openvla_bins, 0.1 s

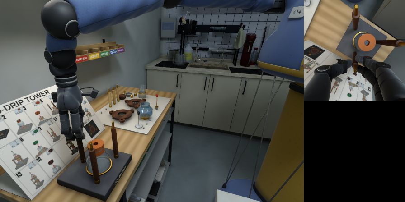R -257 111 565, -1 91 42, 16 41 -90, 6, tips 0 -17 176, 15 11 178, -15 13 178. Base. Camera 492, 1 -91 -40

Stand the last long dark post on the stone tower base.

128 128 128 128 128 128 4 128 126 129 128 129 129 128 129 128 128 128 128
